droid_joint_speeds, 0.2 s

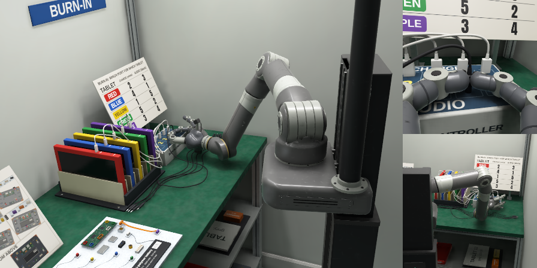R joints 78 77 27 98 -22 -83 99, 593 -517 92, 90 -43 6, -43 -90 2, 0, tips 0 -13 158, 30 95 176, 0 11 160, -30 96 175. Torso joints 784. Base. Camera 108 1139 854, 19 -89 -41, -98 -19 -6

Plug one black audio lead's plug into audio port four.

[0.00, 0.00, 0.00, 0.00, 0.00, 0.00, 0.00, 1.00, 0.000, 0.000, 0.000, 0.000, 0.000, 0.000, 0.000, 0.000, 0.000, 0.000, 0.000, 0.000, 0.000, 0.000, 0.000, 0.00]
